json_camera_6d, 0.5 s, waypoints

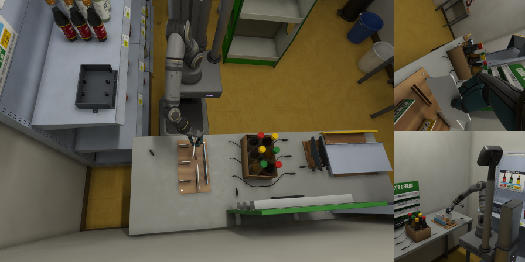R -11 60 1001, -7 70 71, 100 8 3, 0, tips 13 33 105, 18 45 106, 3 45 105. Base. Camera 1098, 9 -35 -93
{"arm": {"position": [-0.011, 0.060, 1.001], "rotation": [0.033, -0.710, 0.703, 0.997, 0.075, 0.029], "gripper": 0.000, "thumb": [0.013, 0.033, 0.105], "index": [0.018, 0.045, 0.106], "middle": [0.003, 0.045, 0.105]}, "base": [0.000, 0.000, 0.000]}

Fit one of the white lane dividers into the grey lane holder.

{"arm": {"position": [-0.187, -0.022, 0.936], "rotation": [0.448, -0.565, 0.693, 0.855, 0.498, -0.147], "gripper": 0.000, "thumb": [0.013, 0.036, 0.104], "index": [0.018, 0.043, 0.106], "middle": [0.003, 0.044, 0.105]}, "base": [0.000, 0.000, 0.000]}
